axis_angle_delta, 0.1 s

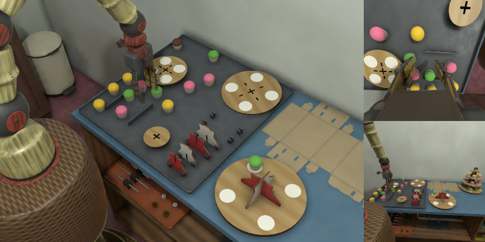R 512 46 884, 0 0 -100, -99 -10 0, 58. Base. Camera -144 -846 1899, 45 50 -74, 68 -73 -7

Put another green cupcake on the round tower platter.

position: 0.0 0.0 0.0; rotation: -0.04 0.06 -1.00 0.5
base: 0.0 0.0 0.0
